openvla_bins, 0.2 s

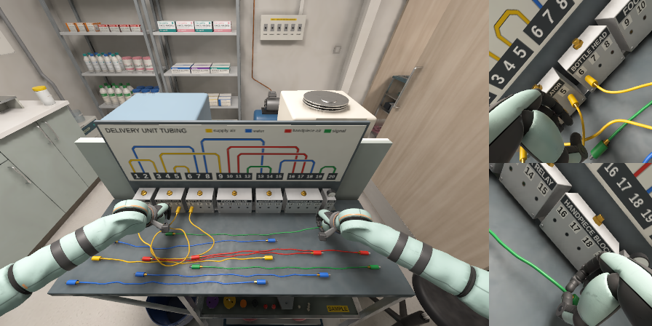R 275 238 660, 0 77 64, -5 -64 77, 0, tips 15 31 90, 16 45 92, 6 37 54. L -273 211 640, 1 77 63, -1 63 -77, 6, tips 15 -26 90, 15 -53 92, 5 -37 62. Base. Head 0 38. Camera 642, 0 -77 -64

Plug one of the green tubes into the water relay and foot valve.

158 122 123 128 127 126 0 128 128 128 128 128 128 128 128 128 159 129 127 128 128 128 21 128 128 128 128 128 128 128 128 128 128 128 128 128 128
